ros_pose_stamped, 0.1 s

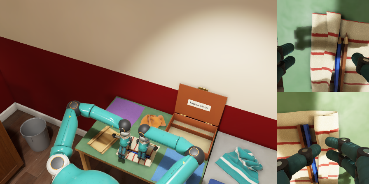R 456 -71 55, 0 1 -100, -100 -3 0, 6, tips 0 -11 143, 12 12 145, -12 12 145. L 442 42 53, 0 -1 -100, 100 4 0, 90, tips 0 55 146, 12 -52 147, -12 -52 147. Base. Camera -341 -406 1336, 68 32 -66, 43 -90 0
right_pose: {position: {x: 0.4559, y: -0.0709, z: 0.0553}, orientation: {x: -0.718, y: 0.696, z: 0.001, w: 0.002}}
right_gripper: {position: 0.0063}
right_thumb: {thumb_x: 0.0000, thumb_y: -0.0114, thumb_z: 0.1434}
right_index: {index_x: 0.0115, index_y: 0.0116, index_z: 0.1454}
right_middle: {middle_x: -0.0115, middle_y: 0.0124, middle_z: 0.1449}
left_pose: {position: {x: 0.4421, y: 0.0416, z: 0.0528}, orientation: {x: 0.694, y: 0.720, z: -0.001, w: 0.003}}
left_gripper: {position: 0.0899}
left_thumb: {thumb_x: 0.0000, thumb_y: 0.0546, thumb_z: 0.1455}
left_index: {index_x: 0.0115, index_y: -0.0523, index_z: 0.1471}
left_middle: {middle_x: -0.0115, middle_y: -0.0524, middle_z: 0.1472}
base: {forward: 0.0000, left: 0.0000, turn_left: 0.000}

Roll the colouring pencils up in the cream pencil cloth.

right_pose: {position: {x: 0.4757, y: -0.0696, z: 0.0553}, orientation: {x: -0.715, y: 0.699, z: 0.001, w: 0.003}}
right_gripper: {position: 0.0126}
right_thumb: {thumb_x: 0.0000, thumb_y: -0.0157, thumb_z: 0.1459}
right_index: {index_x: 0.0115, index_y: 0.0152, index_z: 0.1470}
right_middle: {middle_x: -0.0115, middle_y: 0.0148, middle_z: 0.1465}
left_pose: {position: {x: 0.4437, y: 0.0394, z: 0.0545}, orientation: {x: 0.695, y: 0.719, z: -0.001, w: 0.003}}
left_gripper: {position: 0.0922}
left_thumb: {thumb_x: 0.0000, thumb_y: 0.0553, thumb_z: 0.1452}
left_index: {index_x: 0.0115, index_y: -0.0540, index_z: 0.1470}
left_middle: {middle_x: -0.0115, middle_y: -0.0539, middle_z: 0.1472}
